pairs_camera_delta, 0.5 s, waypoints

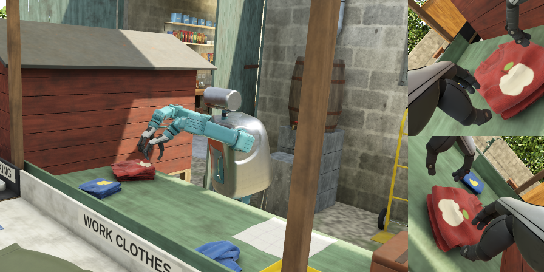R -334 82 2393, -11 99 13, -56 5 -83, 47, tips 15 16 124, 21 78 125, 4 78 126. L -274 117 2243, -17 97 17, 94 11 32, 47, tips 15 -16 124, 21 -78 125, 4 -78 125. Base. Camera 718, 6 -98 -20

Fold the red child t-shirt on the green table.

R: position x=-33 y=-75 z=-17 rotation rx=+9.6 ry=+10.6 rz=-6.0 grip=+1 thumb thumb_x=+0 thumb_y=+0 thumb_z=+0 index index_x=+0 index_y=+0 index_z=+0 middle middle_x=+0 middle_y=+0 middle_z=+0 | L: position x=-23 y=-70 z=-41 rotation rx=+3.9 ry=+6.1 rz=-12.7 thumb thumb_x=+0 thumb_y=-1 thumb_z=+0 index index_x=+0 index_y=+0 index_z=+0 middle middle_x=+0 middle_y=+0 middle_z=+0 | base forward=+0 left=+0 turn_left=+0.0
